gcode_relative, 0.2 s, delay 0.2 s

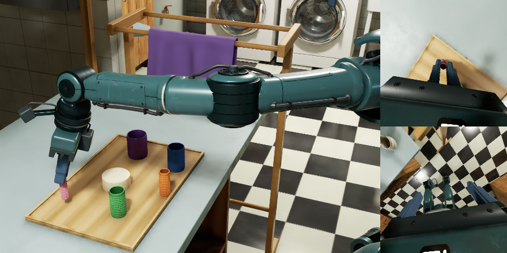R 386 -157 326, 0 0 -100, 0 -100 0, 110. L 458 697 84, 18 20 -96, 76 -65 0, 15. Base. Camera -340 1045 633, 67 -58 -47, -66 -75 0

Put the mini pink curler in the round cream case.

T2 G91 G1 X8.8 Y-41.0 Z17.7 A0.0 B0.0 C0.0 S5.5
